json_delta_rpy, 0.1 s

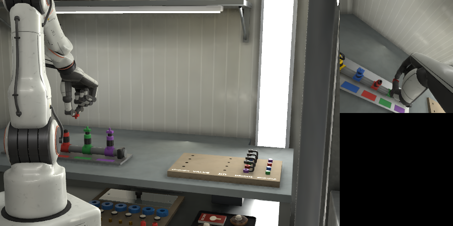R 425 381 152, 1 -1 -100, 90 44 0, 1, tips 24 50 155, 26 79 157, 9 64 90, -14 61 80, -31 59 72. Base. Camera -445 -993 472, 69 70 -19, 71 -70 1

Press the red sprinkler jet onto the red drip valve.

{"arm": {"position": {"x": -5.9, "y": 7.7, "z": -5.5}}}
